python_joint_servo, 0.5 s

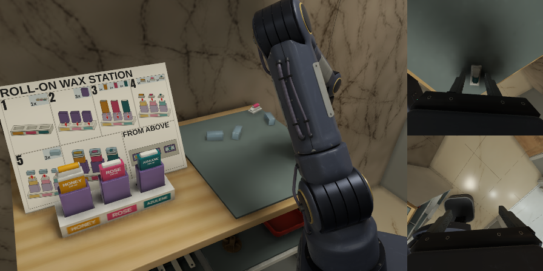R joints -6 10 -4 78 -19 92 2, 434 -296 256, 0 0 -100, 0 -100 0, 110. L joints 23 21 28 114 -38 55 117, 402 241 28, 0 0 -100, 100 0 0, 44. Torso joints 463. Base. Camera -472 318 595, 81 23 -54, 29 -96 3
right.servo_j([-0.111, 0.183, -0.062, 1.367, -0.338, 1.608, 0.040])
right.gripper.move(0.110)
left.servo_j([0.410, 0.373, 0.484, 1.985, -0.660, 0.955, 2.041])
left.gripper.move(0.044)
torso.move(0.463)
base.move(0.000, 0.000, 0.000)

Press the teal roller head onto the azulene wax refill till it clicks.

left.servo_j([0.408, 0.385, 0.477, 1.991, -0.673, 0.939, 2.044])
left.gripper.move(0.004)
